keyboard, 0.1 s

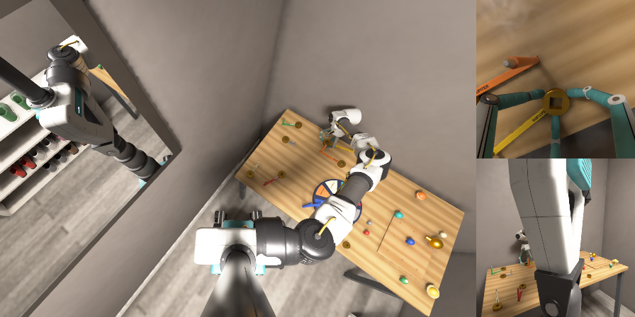R 553 1154 553, 0 100 0, 6 0 100, 44, tips 0 -28 200, 25 14 200, -26 15 199. Base. Camera 1927, -1 93 36, 100 1 0

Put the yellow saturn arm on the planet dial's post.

> x19 thumb 0 11 -5 index -14 -9 -6 middle 14 -8 -7
